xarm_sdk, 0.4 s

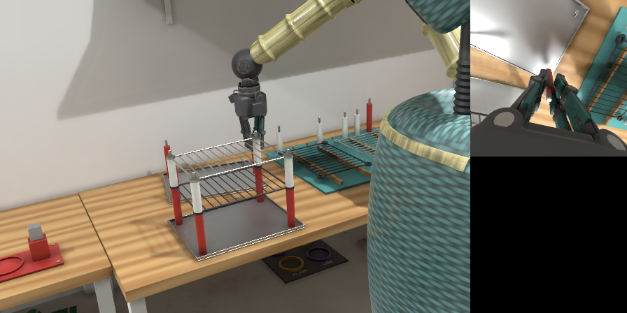R 748 -65 136, 0 -2 -100, -20 -98 2, 15. Base. Camera -422 780 651, 78 -52 -36, -58 -81 -8
arm.set_servo_cartesian([748.0, -65.2, 135.7, 178.9, 0.0, -11.4])
arm.set_gripper_position(117)
base.move(0.0, 0.0, 0.0)

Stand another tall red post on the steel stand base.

arm.set_servo_cartesian([743.0, -61.1, 132.9, 179.0, -0.1, -11.4])
arm.set_gripper_position(0)
